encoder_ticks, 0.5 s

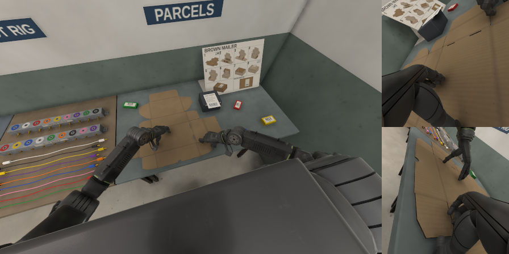R joints -1 53 -38 109 61 -32 -29, 370 -183 1, 7 10 -99, 57 81 12, 27, tips 11 12 91, 13 66 91, 5 37 62, -8 34 55, -18 32 50. L joints 21 25 -47 94 37 -52 -8, 471 43 13, 3 -2 -100, -64 77 -3, 81, tips 12 10 103, 18 -89 104, 3 -90 105, -11 -90 102, -24 -88 86. Torso joints 856. Base. Head -16 58. Camera 114 -19 662, 51 -14 -85, -27 -96 0
2041,2653,1612,3287,2739,1682,1722,27,11,12,91,13,66,91,5,37,62,-8,34,55,-18,32,50,2291,2330,1511,3113,2468,1454,1957,81,12,10,103,18,-89,104,3,-90,105,-11,-90,102,-24,-88,86,856,0,0,2048,1870,2713

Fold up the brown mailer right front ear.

2013,2613,1687,3429,2543,1548,1967,25,15,14,90,13,66,91,5,37,63,-9,34,56,-18,32,50,2294,2325,1507,3095,2472,1454,1952,81,15,6,103,18,-89,104,4,-90,106,-11,-90,102,-24,-88,86,856,0,0,2048,1870,2713
